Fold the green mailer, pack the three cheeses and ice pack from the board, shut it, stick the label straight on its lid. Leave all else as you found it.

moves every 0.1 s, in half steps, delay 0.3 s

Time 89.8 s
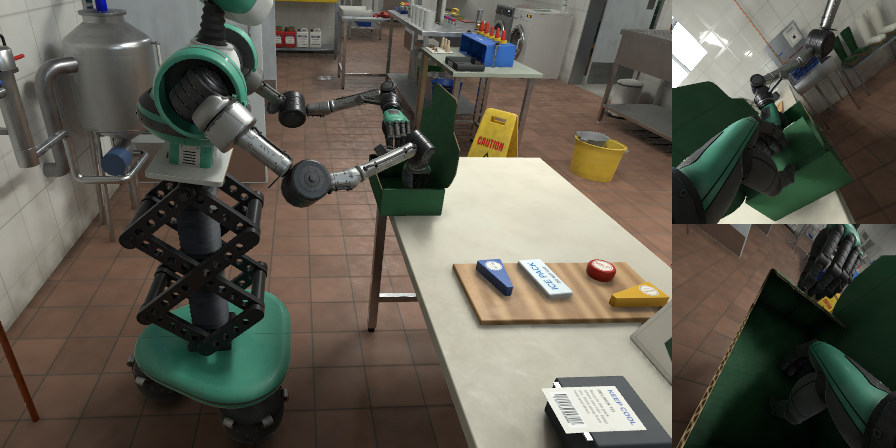C529 R558650565501600500515500599045t515519624i520580625m504577625r487580622l472581609e488611497 L549630605504593463494537593031t515468621i521420626m504423625r488424622l472422609e469612651

L500558497t500511504i500503499m500503499
Lt501504503i500504499m500505499
Lt501502503i500506500
Lt501505504
L501550489t501511506m500502500
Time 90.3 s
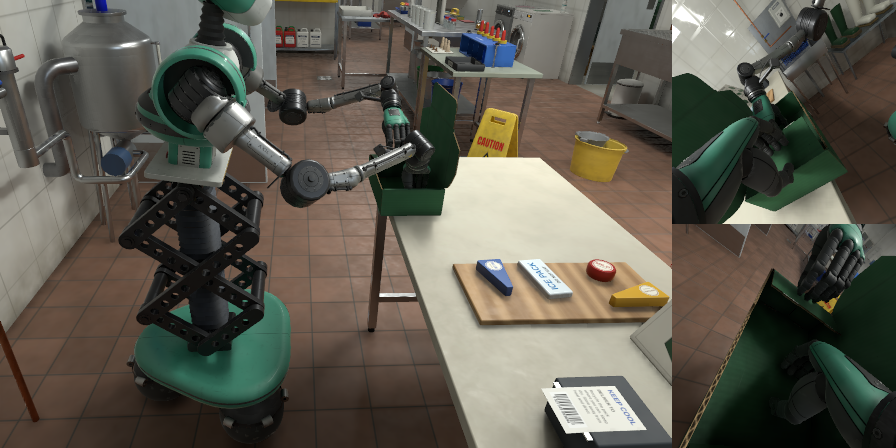C529 R558650565502600500515500599046t515519624i520581625m504578625r487580622l472581609e488611497 L549631606505596473493527596027t515465619i521422625m504423625r488424622l472422609e470611652

Lt500515507i500499500m500501500
Lt500517507
Lt500518507i500498500m500499500
Lt500523507m500498500
L500546487t500527508
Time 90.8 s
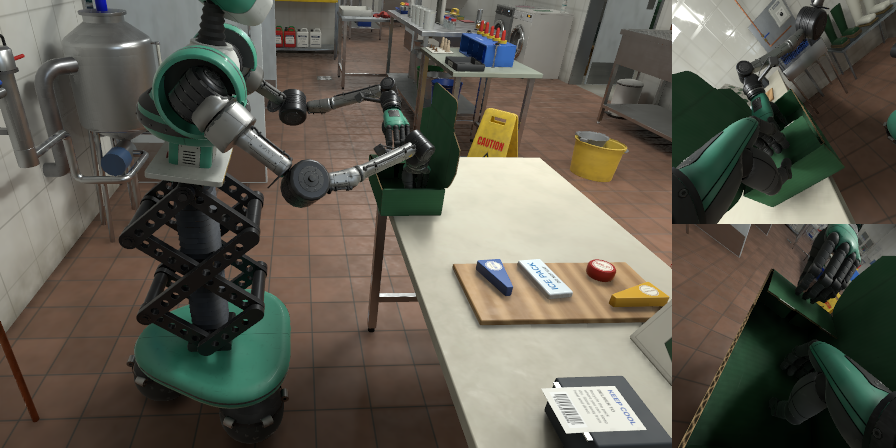C529 R558650565502600499515500599046t515518624i520580625m504577625r487580622l472581609e488611497 L549632607504596473493527596018t515460617i521426625m504427625r488424622l472422609e469611652

L500532487505500506500t500531508
L501522489509500505500t501534507
L502524493t501535506
Lt502534503
L501536504501500504500t502529501
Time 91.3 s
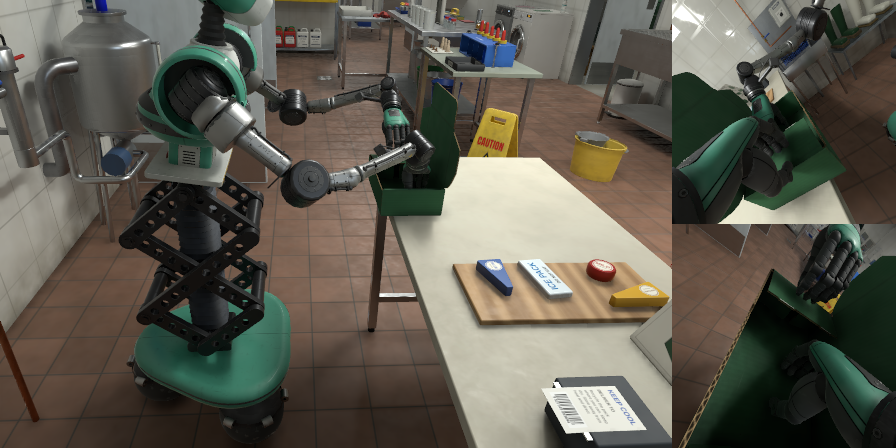C529 R558650565501600500515500599046t515519624i520581625m504578625r487580622l472581609e488611497 L549631605504597475493525597028t514468620i521425625m504425625r488424622l472422609e471610651

hold
Lt503500501i500499501
R504504499500500500500 L507504500500500500500t503495501
R506504501 Lt503490501i500497501
Rt500497500m500501500 Lt502487501
